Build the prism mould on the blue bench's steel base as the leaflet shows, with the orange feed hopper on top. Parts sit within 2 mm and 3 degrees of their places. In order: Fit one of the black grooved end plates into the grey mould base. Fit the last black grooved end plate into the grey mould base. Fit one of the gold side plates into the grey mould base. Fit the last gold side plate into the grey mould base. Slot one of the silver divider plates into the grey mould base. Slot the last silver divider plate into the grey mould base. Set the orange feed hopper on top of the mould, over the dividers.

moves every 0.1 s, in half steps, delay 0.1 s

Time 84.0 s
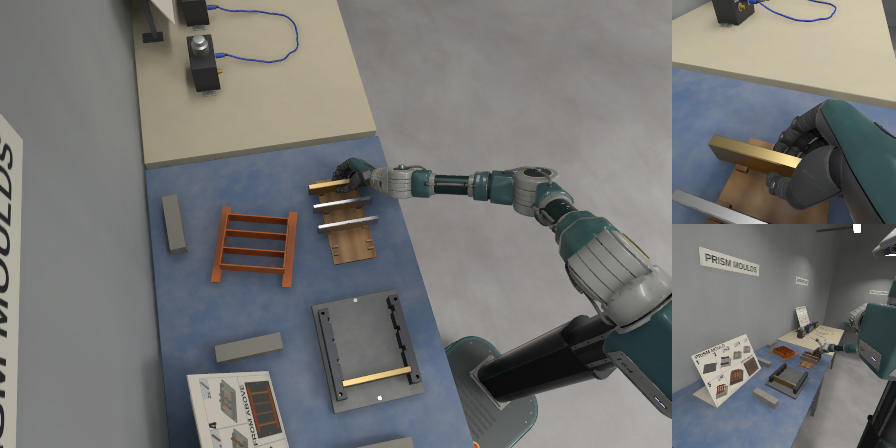C565 R530813425443581486477500597018t515529624i521562625m504562625r488561622l472565609e637742385

Rt500503500i500495500m500495500r500494500
Rt500504501i500499500m500499500r500499499
Rt500499500i500498499r500497499
Rt501509497i500494497m500497498r500496498
Rt502518493i500489496m501494497r500496498l500499500
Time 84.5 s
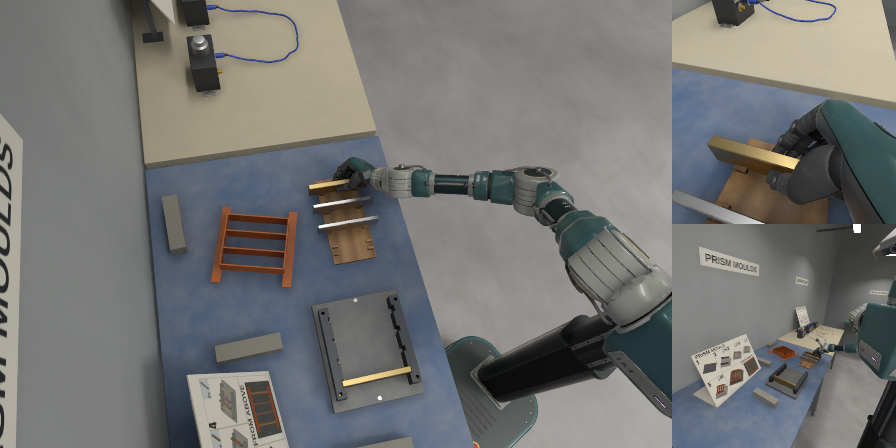C565 R530813425443581486477500597012t515531625i521558626m504559626r487558622l472567609e637741385

R500496496t502524491i499486495m501492497r501495498
R500484496
R500468496i499486495
R500448496t503523491l500499500
R502436495
R503438497
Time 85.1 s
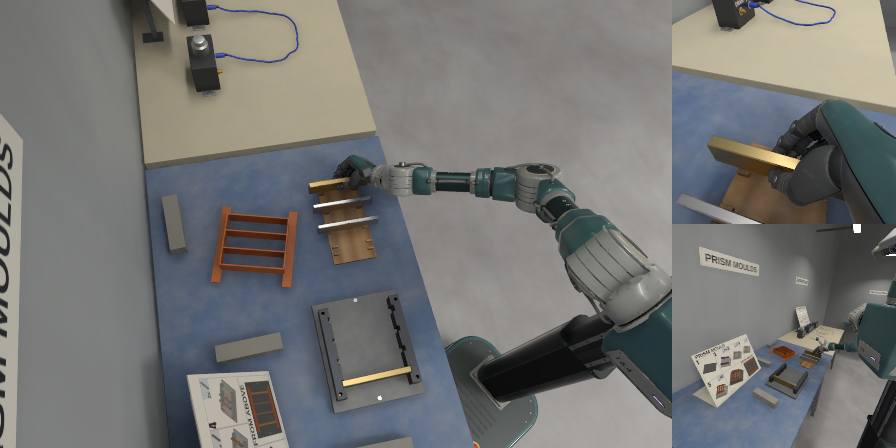C565 R530808425443581486477500597009t514533624i521556625m504557625r488557622l472566609e639739387

R501452497
R499474498
Re491490509
hold
hold
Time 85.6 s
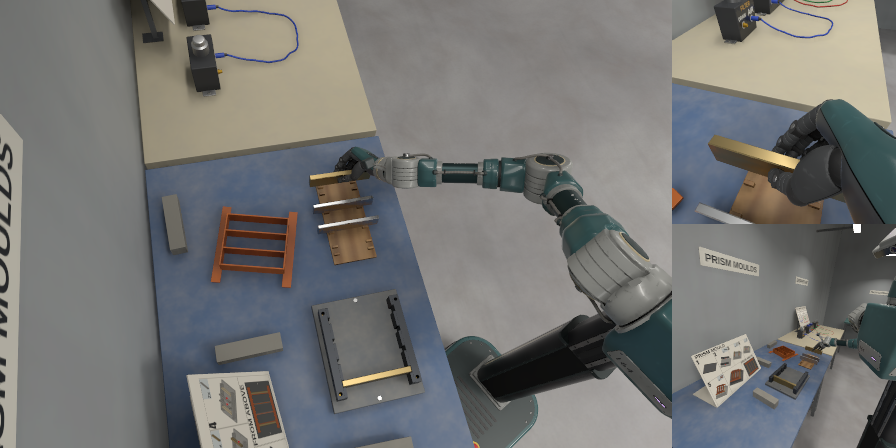C565 R530799425443581486477500597008t515533624i521557626m504557625r488556622l472565609e641735390

R504472485
R508452468
R513456435502500499500e520502495
R515478408e522522481
R515490392t504523491l500499500e521532473
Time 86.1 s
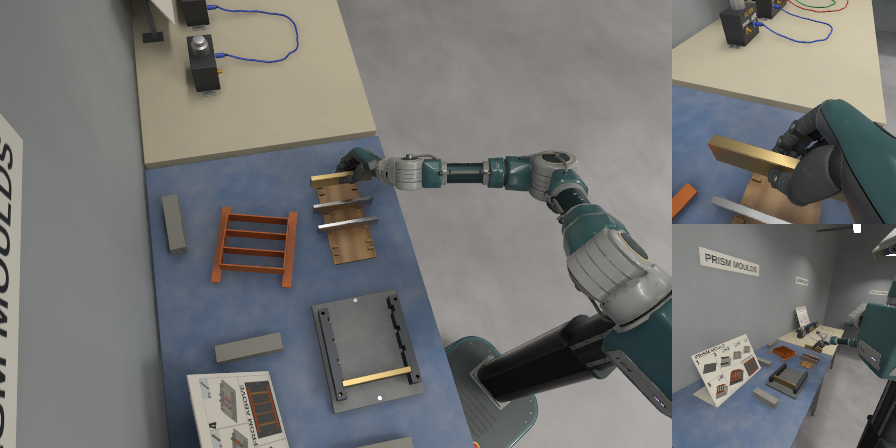C565 R531793419443581487477499597008t515533624i521557626m504557625r488556622l472565609e645734390

R514494390501500502500e517536470
R517498391503498501500e514536467
R517498391e510536465
R518496393e506536464
R518496393e501534464
